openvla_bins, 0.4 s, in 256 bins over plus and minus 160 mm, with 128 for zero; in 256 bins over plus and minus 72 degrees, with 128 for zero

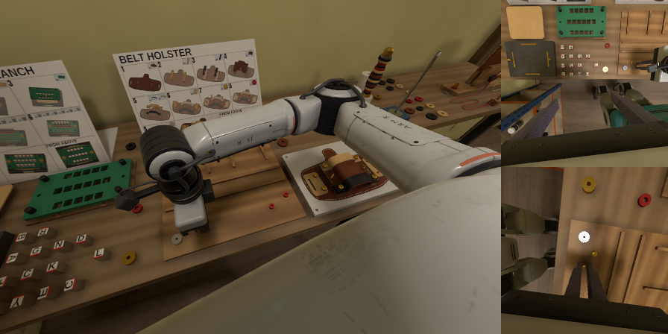R -115 141 460, 0 62 79, -31 -75 59, 13. L -378 98 125, 0 62 79, 90 -34 27, 128. Base. Head -25 52. Camera 473, 0 -62 -79

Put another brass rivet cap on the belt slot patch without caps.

151 95 102 128 128 128 0 128 128 128 128 128 128 255 128 128 128 128 128
